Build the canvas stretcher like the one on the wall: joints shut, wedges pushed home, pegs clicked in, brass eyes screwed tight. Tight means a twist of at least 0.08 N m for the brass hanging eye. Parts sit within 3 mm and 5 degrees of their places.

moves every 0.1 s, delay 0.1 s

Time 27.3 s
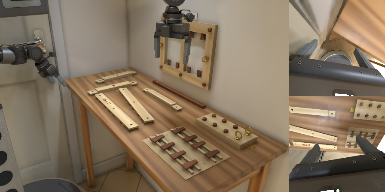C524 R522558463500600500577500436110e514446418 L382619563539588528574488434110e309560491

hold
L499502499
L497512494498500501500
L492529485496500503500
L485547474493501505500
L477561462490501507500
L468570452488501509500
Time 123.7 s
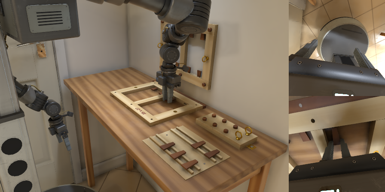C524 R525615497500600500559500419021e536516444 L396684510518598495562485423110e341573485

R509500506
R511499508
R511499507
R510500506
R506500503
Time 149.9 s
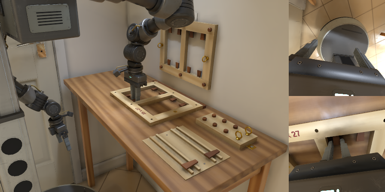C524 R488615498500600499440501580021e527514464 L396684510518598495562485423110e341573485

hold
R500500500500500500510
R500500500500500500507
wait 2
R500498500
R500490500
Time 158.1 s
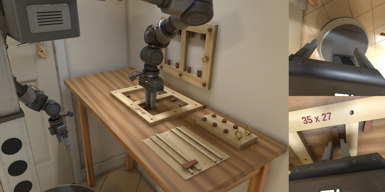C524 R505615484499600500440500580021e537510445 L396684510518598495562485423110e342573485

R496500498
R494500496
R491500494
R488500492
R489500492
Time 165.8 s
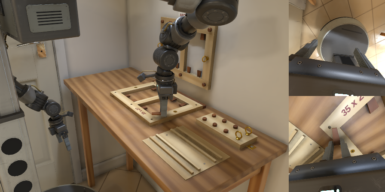C524 R516609459499600499479500598021e543505418 L396684510518598495562485423110e342573485

R495503529500468500500e498500532
R497502520501478500500
R498501513501486500500
R499500506500493500500
hold
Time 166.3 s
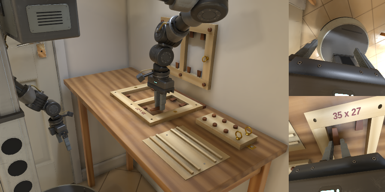C524 R514610470500600500441500581021e542505429 L396684510518598495562485423110e341573485

hold
hold
R500508500500500500496
R501514500500500500509
R500515499
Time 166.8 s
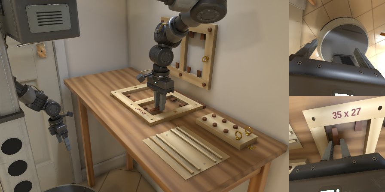C524 R514612470500600499440500580021e542507429 L396684510518598495562485423110e341573485

R500509499
R499504499
R498501499
R496500498
R494500496
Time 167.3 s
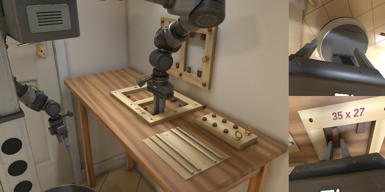C524 R513615470500600499440500580021e541509429 L396684510518598495562485423110e341573485

R491500494
R489500492
R489500493
R491500494
R494500497500500501500
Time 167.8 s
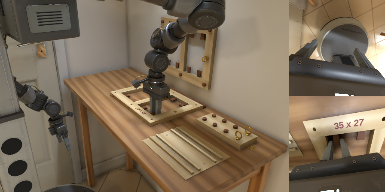C524 R509615467500600499440500580021e541510428 L396684510518598495562485423110e341573485

hold
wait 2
R500500500500500500510
R500500500500500500507
hold
hold
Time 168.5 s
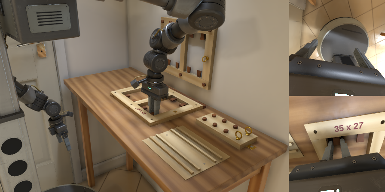C524 R508615466499600499440500580022e541510428 L396684510518598495562485423110e341573485

hold
hold
R500495500
R500487500
R505480498500500500507
R515476494500501500500
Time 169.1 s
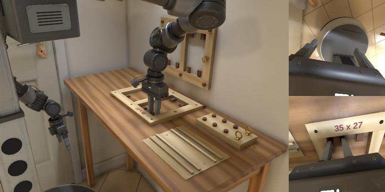C524 R508612466499600500440500580028e542508427 L396684510518598495562485423110e341573485

R529478489e507476475
R544483483500502499500e507475465
R555489479500503499500e504480461
R558492477500504500500e502484460
R558495478500503500500e500489464
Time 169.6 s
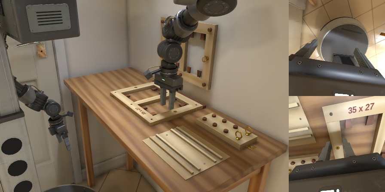C524 R526603459500600500442500582035e544498411 L396684510518598495562485423110e342573485

R556497478500503500500e499491472
R551499481500503499500e499493481
R543500483
R533501487500502499500
R523500492
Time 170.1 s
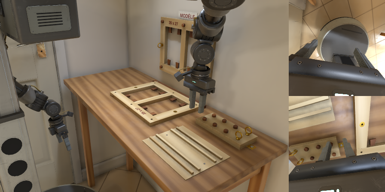C524 R550603450500600500446500584035e544495402 L396684510518598495562485423110e341573485

R513500496
R505500498
hold
hold
hold
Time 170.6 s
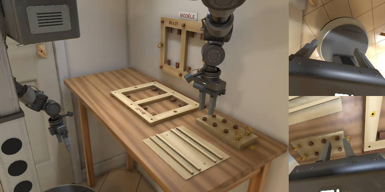C524 R555603448500600500447500585035e544495401 L396684510518598495562485423110e341573485

R499506500
R499512501
R499516501
R499516501
R499513500
R499511500
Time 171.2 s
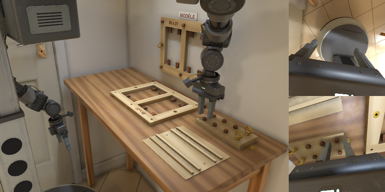C524 R555609448500600500447500585035e544499403 L396684510518598495562485423110e341573485

R500506500
hold
hold
R500500500500500500465
hold
hold
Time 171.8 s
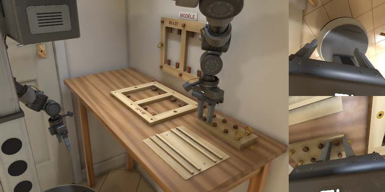C524 R555611448500600500447500585035e544500404 L396684510518598495562485423110e341573485

hold
hold
hold
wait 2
R500491500
R498482501
